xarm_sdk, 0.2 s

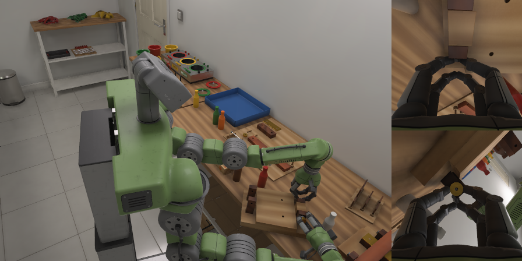R 588 -172 77, 25 93 -26, -65 36 67, 23, tips 18 -19 146, 18 19 146, -18 7 144, -18 -7 144. L 635 -57 68, -1 0 -100, -89 47 1, 6, tips 18 12 145, 18 -10 144, -18 -4 146, -18 5 145. Base. Camera -41 -665 961, 25 76 -59, 96 -29 4
right.set_servo_cartesian([588.4, -171.5, 77.1, 111.1, 44.4, -179.8])
right.set_gripper_position(153)
right.move_thumb(18.0, -19.3, 146.2)
right.move_index(18.4, 19.4, 146.5)
right.move_middle(-18.4, 7.0, 144.4)
right.move_ring(-18.4, -6.9, 144.5)
left.set_servo_cartesian([634.7, -57.3, 68.4, 179.2, -0.1, -117.7])
left.set_gripper_position(41)
left.move_thumb(18.4, 11.9, 144.8)
left.move_index(18.4, -10.3, 144.1)
left.move_middle(-18.4, -3.9, 145.9)
left.move_ring(-18.4, 4.6, 145.5)
base.move(0.0, 0.0, 0.0)

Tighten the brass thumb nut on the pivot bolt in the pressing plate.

right.set_servo_cartesian([581.6, -167.6, 80.2, 138.4, 63.7, -157.2])
right.set_gripper_position(174)
right.move_thumb(18.0, -21.2, 146.2)
right.move_index(18.4, 21.4, 146.4)
right.move_middle(-18.4, 8.9, 144.4)
right.move_ring(-18.4, -8.8, 144.5)
left.set_servo_cartesian([634.0, -57.1, 68.9, 179.3, -0.2, -117.7])
left.set_gripper_position(0)
left.move_thumb(18.4, -27.0, 116.4)
left.move_index(18.4, 40.8, 93.1)
left.move_middle(-18.4, 48.1, 88.0)
left.move_ring(-18.4, -47.4, 89.6)
base.move(0.0, 0.1, 0.0)
